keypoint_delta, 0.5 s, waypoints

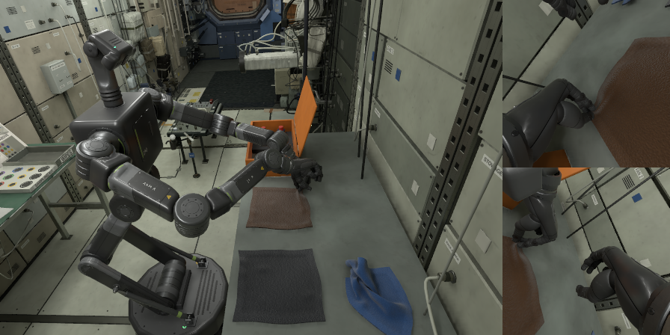R 176 648 863, 48 87 -11, 71 -31 63, 33, tips 15 23 125, 24 71 125, 6 71 125, -10 40 66, -21 39 59. L 153 772 1004, 0 100 1, -90 0 44, 0, tips 15 -36 125, 25 -48 125, 8 -48 126, -10 -43 56, -22 -42 51. Base. Camera 797, -4 55 84, 100 7 0

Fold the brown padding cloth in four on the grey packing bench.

R517518440384517537419543504t500500500i500500500m500501500r500500499l501500500 L500500500t502475490i495510496m497512493r500500499l500500500 B500500500
